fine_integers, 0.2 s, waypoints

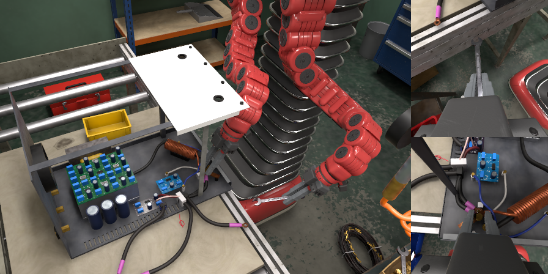R 475 287 61, 49 0 -87, -1 -100 0, 21. L 290 481 23, 53 -26 -81, -43 -90 0, 9. Camera 856 863 916, -37 -59 -72, -87 48 6
47494,28660,6124,30354,-93,7970,2082,29047,48052,2254,27913,-6297,9091,935

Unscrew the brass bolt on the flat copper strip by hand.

47515,28707,6225,29694,-2949,7977,2086,29076,48079,2224,27901,-6287,9109,0
